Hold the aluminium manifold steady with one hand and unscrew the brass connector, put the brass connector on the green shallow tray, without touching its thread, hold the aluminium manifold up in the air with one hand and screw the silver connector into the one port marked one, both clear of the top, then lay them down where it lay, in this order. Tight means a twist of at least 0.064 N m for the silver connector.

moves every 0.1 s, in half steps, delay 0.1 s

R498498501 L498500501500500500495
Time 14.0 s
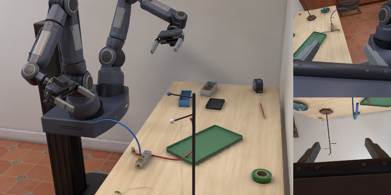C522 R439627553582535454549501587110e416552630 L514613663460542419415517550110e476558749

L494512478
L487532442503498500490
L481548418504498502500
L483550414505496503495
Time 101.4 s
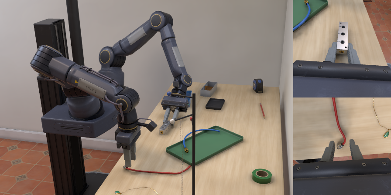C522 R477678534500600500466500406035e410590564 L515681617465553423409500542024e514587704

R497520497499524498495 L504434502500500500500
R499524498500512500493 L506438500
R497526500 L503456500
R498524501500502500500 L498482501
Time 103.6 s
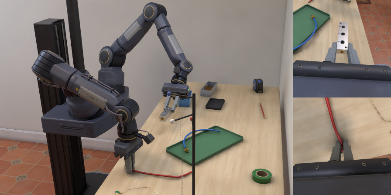C522 R476685533500600501450500414006e411594562 L517666618466553423408499540024e507577708

R501446504499498498500 L550478533499486498500
R517440514495496494500 L548476530499484498500
R541444525489492488500 L548476530498484501500
R563452538486486483500e507476518 L549478532498486501500
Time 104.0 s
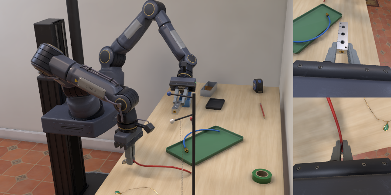C522 R478675534502600499451500413004e410588565 L528661624475553419405500530024e506575714

R575460546481484482500e510480515 L548478530499486498500
R579464548480484480500 L530484519499492498500
R580464549480482477500
R582462551482482476500
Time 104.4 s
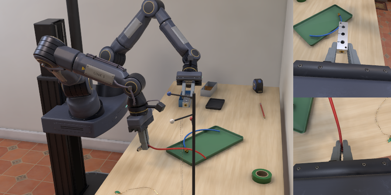C522 R493667543515598487460494408004e413583569 L537657629482552417402500521024e506573718

R580462549480484477500
R579464551480484477500
R578462556480482477500e526490509
R571464560479482476500e522490510
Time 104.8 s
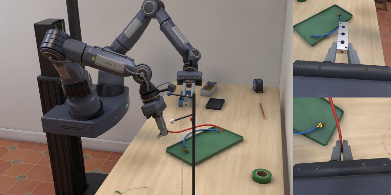C522 R511659553533591476470486405004e418578573 L537657629482552417402500521024e506573718

R565464565478480474500e522484516
R555464572478480474500e518480521
R544464578478480474500e517480522
R531470581479480476500e514482519
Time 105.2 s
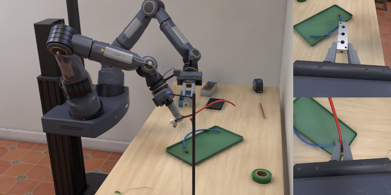C522 R525652566552579468480475405004e422575576 L537657629482552417402500521024e506573718

R524472582479480476500e515488514
R520472586479482476500e518496505
R517472586478482474500
R517472586478482474500
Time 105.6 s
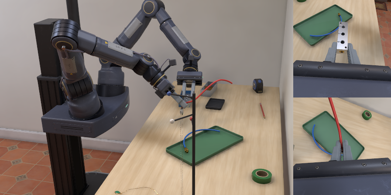C522 R531646584569563466488463408004e426572579 L537657629482552417402500521024e506573718

R516474585479482476500
R516478585482482479500
R515486578484486482500
R514498562488490486500
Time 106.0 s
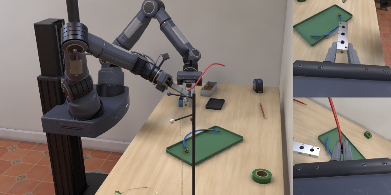C522 R535641602583545467493450413004e434575578 L537657629482552417402500521024e506573718

R512510548493494492500
R511516543495496497500
R510516539496498498500
R505510524
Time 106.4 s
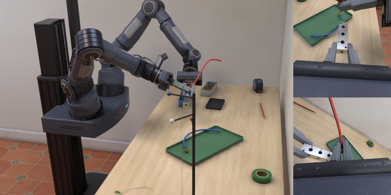C522 R538642613588537469494445416004e447581577 L537657629482552417402500521024e506573718

R499502508499500498500
hold
hold
hold
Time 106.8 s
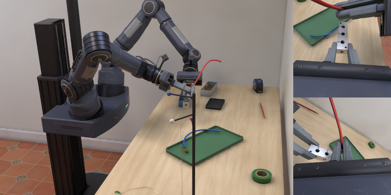C522 R539644616588536469494444417004e451583577 L537657629482552417402500521024e506573718

hold
R500498500
hold
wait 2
R497496500514500504500
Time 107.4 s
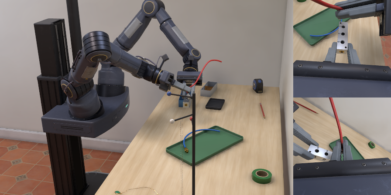C522 R539644616588536469494444417004e451583577 L537657629482552417402500521024e506573718

R497494500528502508500e467494489
R496492501532504509500
R498494501533504511500
R497496503532502512500
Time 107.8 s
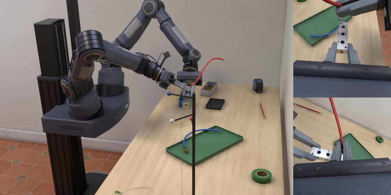C522 R539643616585546475495461408004e446581576 L537657629482552417402500521024e506573718

R498498501530502511500
R497502503532502509500
R498506501532504509500
R497508500533504511500
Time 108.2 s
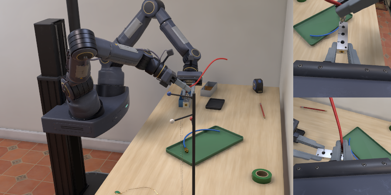C522 R539643616581557486495483402004e439580575 L537657629482552417402500521024e506573718

R498508501530502511500
R497504503518500505500
R497500503507500502500
hold
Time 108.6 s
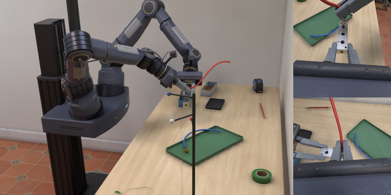C522 R538645616577563495494500400004e436581573 L537657629482552417402500521024e506573718

hold
R497502500496500495500
R497504500495500491500
R498506501
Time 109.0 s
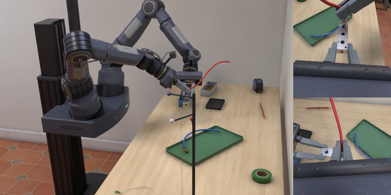C522 R538645616578562495494499400004e436581572 L537657629482552417402500521024e506573718

R498504501500500497500
R497504503
hold
R498502501
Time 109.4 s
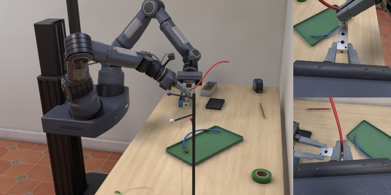C522 R538646616580560495494499400004e436582571 L537657629482552417402500522024e506573718

hold
R498500501
hold
hold
R498500501500500500522
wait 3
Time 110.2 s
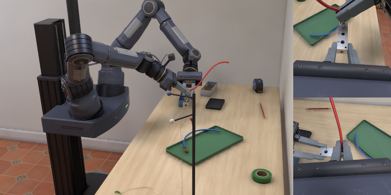C522 R538647616580560495494499400004e437583571 L537657629482553417402500521024e506573718

hold
hold
R498500501500500506500
R498504501500500518500
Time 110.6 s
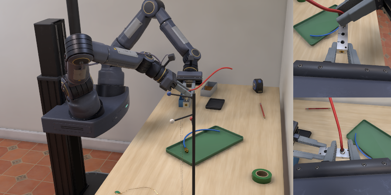C522 R538647616580560495494499400026e437583571 L538657629482552417402500521024e506573718

R498506501501500528500
R500506503502500530500e522500507
R497506503502500530500
R496508501501500531500
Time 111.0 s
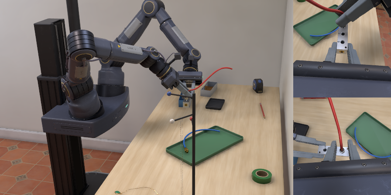C522 R538648616568573495494499400026e439581574 L537657630482552417402500521024e506573718

R496508501502500533500
R495506504504500531500
R494506502502500530500
R493506501501500531500
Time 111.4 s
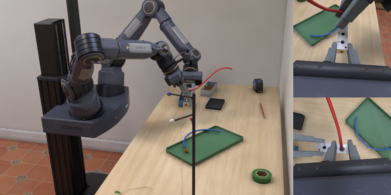C522 R538650616550587497494500400026e446584574 L537657629482552417402500521024e506573718

R493506501502500533500
R493506504504500531500e545524506
R491506502501500531500e546524507
R490504501501500531500
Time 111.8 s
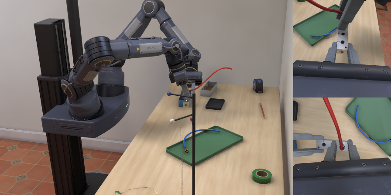C522 R537652616528596499494501400026e454587575 L537657629482552417402500521024e506573718

R491502502502500530500
R490502504502500530500
R491502502500500524500
R494500502501500513500
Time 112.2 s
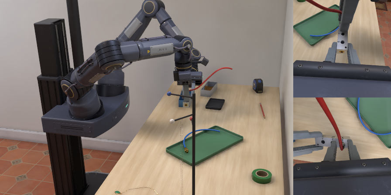C522 R535653616506600501494501400026e463591578 L537657629482552417402500521024e506573718

hold
hold
hold
R500498500499500498494
R502498499
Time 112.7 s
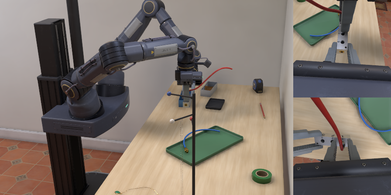C522 R534653616500600501494501400026e465592579 L537657629482552417402500521024e506573718

hold
hold
hold
hold
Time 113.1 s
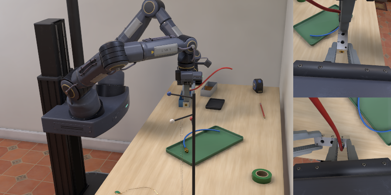C522 R535653616501600500494500400020e465592579 L537657629482552417402500521024e506573718

hold
R498498501499500498480
hold
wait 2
R497500500500524500500
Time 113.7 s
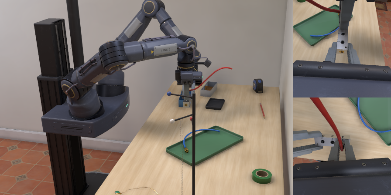C522 R535653616501600500494500400012e465592579 L537657629482552417402500521024e506573718

R497500500500564500500e501492507
R498498501500594500500
R498498501500606500500e498482515
R498498501500608500500
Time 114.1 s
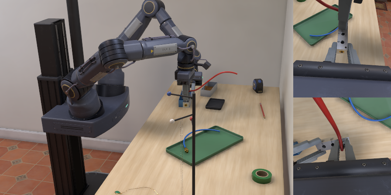C522 R535653616501600500456500410012e465590580 L537657629482553417402500521024e506573718

R498498501502604499500
R498498501502604499500e496482514
R498498501502608499500
R498498501502606499500e499484514
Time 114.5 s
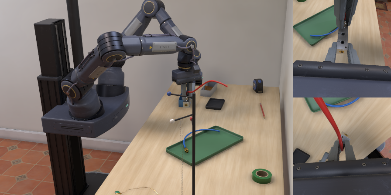C522 R535653616501600500405500468012e463585584 L538657630482553417402500521024e505573718

R498498501502604499500
R498498501502606499500 L497498503498500501500
R498498501502606499500e499484517
R500498500500580500500
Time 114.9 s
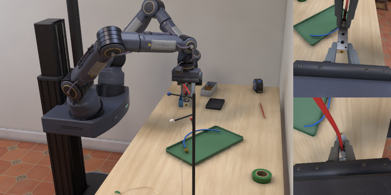C522 R535653616500600500410500544012e462580588 L538657629482553417402500521024e506573718

R500498500500540500500
hold
hold
hold
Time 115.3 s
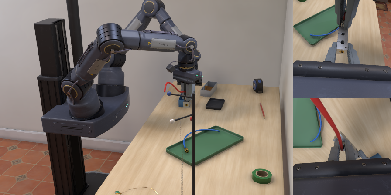C522 R535653616500600500433500574012e462579589 L538657630483552417402500520024e506573718

R500498500499498498510
R500498500499498498507
hold
hold
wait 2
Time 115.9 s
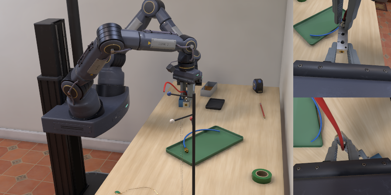C522 R535653616500600500432500574022e462579589 L537657630482552417402500521024e506573718

R496500501500484500500
R496498501500444500500
R498498501500410500500e505520482
R498500501500398500500
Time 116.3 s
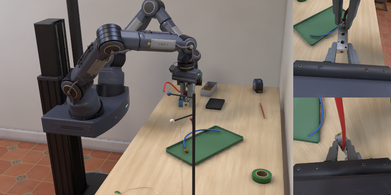C522 R535653616501600500415500553019e462579589 L537657630482552417402500521024e506573718

R498500501500394500500
R498498501499396498500e507524481
R497498500499396498500
R497500500498396501500
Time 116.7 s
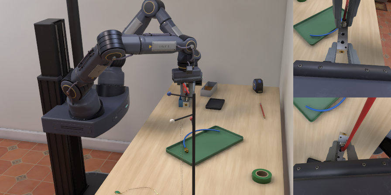C522 R535653616501600500402501479019e463584585 L537657630482552417402500521024e506573718

R498498501498396501500e511524485
R500498503500396500500
R498500501500396500500e510526484
R498500501499396498500
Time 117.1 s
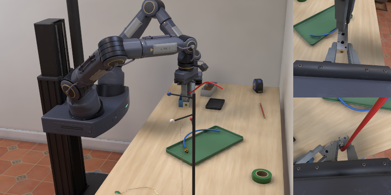C522 R535653616501600501444501417019e464588581 L537657630482552417402500521024e506573718

R498500501497394500500e509528486
R498498501497396500500
R498498501498396501500
R498498501500394500500e509524489
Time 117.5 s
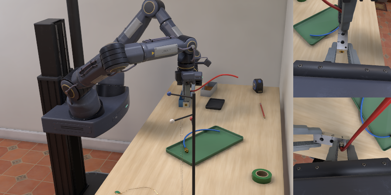C522 R535653616501600500519500402019e466593578 L537657630482552417402500521024e506573718

R498498501500396500500
R498498501500396500500e509528489
R498498501497398500500
R498500501499396498500
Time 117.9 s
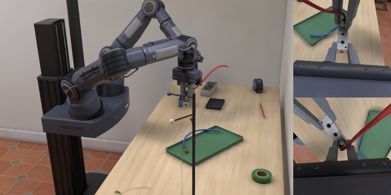C522 R535653616501600501582500443019e467598576 L537657630482552417402500521024e506573718

R497498503500412500500e508520493
R496500501500452500500
hold
R498498501
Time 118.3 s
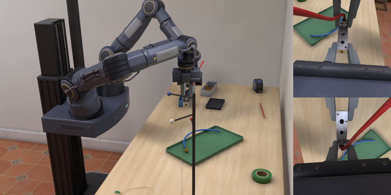C522 R535653616501600501599499489019e468602575 L537657630482552417402500521024e506573718

R498498501500500500500
R498498501
hold
R498498501500500500480
hold
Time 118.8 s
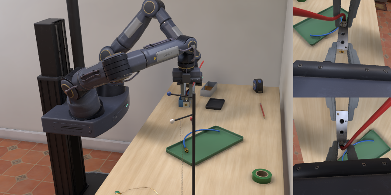C522 R535653616501600501599499489019e468602575 L537657630482552417402500521024e506573718

hold
hold
R498498501499516498500
R498498501499556498500
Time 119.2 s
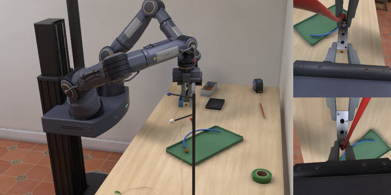C522 R535653616500600501599500488012e468602575 L538657630482552417402500521024e506573718

R498498501500590500500e498486507
R498498501500604500500
R500500500500602500500
R500498500500604500500e495482510
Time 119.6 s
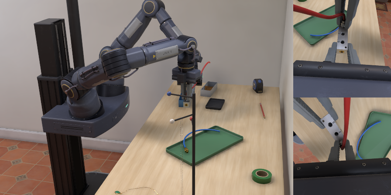C522 R535653616500600500573500431012e467598576 L538657630482552417402500520024e506573718

R500498500502606499500
R500498500502606499500e495482510
R500498500500604500500
R500498500500606500500e498480513
